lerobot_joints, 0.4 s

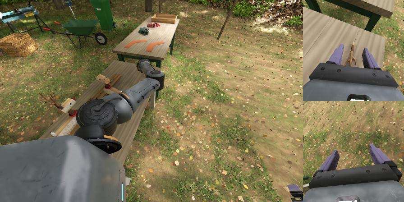R joints 39 7 -20 83 -27 -65 -132, 732 -100 890, 75 16 -64, 10 -99 -13, 94. L joints 73 40 110 60 26 -24 78, 259 975 808, 19 75 -63, 97 -25 0, 58. Torso joints 299. Base. Head 80 52. Camera 173 74 1425, 11 61 -79, 98 -18 0
{"right_j1.pos": 38.8, "right_j2.pos": 6.5, "right_j3.pos": -19.6, "right_j4.pos": 83.2, "right_j5.pos": -27.2, "right_j6.pos": -65.1, "right_j7.pos": -132.4, "right_grip.pos": 100, "left_j1.pos": 73.2, "left_j2.pos": 40.1, "left_j3.pos": 109.9, "left_j4.pos": 59.7, "left_j5.pos": 25.9, "left_j6.pos": -23.9, "left_j7.pos": 78.5, "left_grip.pos": 62, "t1.pos": 298.7, "forward.pos": 0.0, "left.pos": 0.0, "turn_left.pos": 0.0, "pan.pos": 79.9, "tilt.pos": 52.1}

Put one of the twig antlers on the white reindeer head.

{"right_j1.pos": 38.8, "right_j2.pos": 6.5, "right_j3.pos": -19.7, "right_j4.pos": 83.2, "right_j5.pos": -27.2, "right_j6.pos": -65.1, "right_j7.pos": -132.4, "right_grip.pos": 100, "left_j1.pos": 71.6, "left_j2.pos": 41.6, "left_j3.pos": 111.7, "left_j4.pos": 56.3, "left_j5.pos": 24.6, "left_j6.pos": -22.5, "left_j7.pos": 79.3, "left_grip.pos": 33, "t1.pos": 298.7, "forward.pos": 0.2, "left.pos": -0.1, "turn_left.pos": 0.0, "pan.pos": 79.9, "tilt.pos": 52.1}
